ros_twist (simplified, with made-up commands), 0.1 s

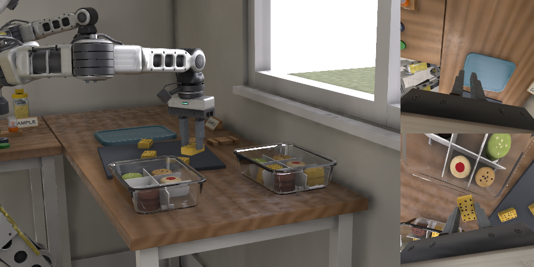R 434 -413 892, 0 0 -100, -42 91 0, 34. L 420 272 982, 0 0 -100, 99 -15 0, 15. Base. Camera -290 -1747 1268, 48 85 -22, 87 -49 -3

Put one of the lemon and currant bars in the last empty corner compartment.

right_twist: {linear: {x: -0.094, y: -0.111, z: 0.005}, angular: {x: 0.00, y: -0.01, z: -0.73}}
right_gripper: {position: 0.033}
left_twist: {linear: {x: 0.000, y: 0.000, z: 0.000}, angular: {x: 0.00, y: 0.00, z: 0.00}}
left_gripper: {position: 0.015}
cmd_vel: {linear: {x: 0.000, y: 0.000}, angular: {z: 0.00}}
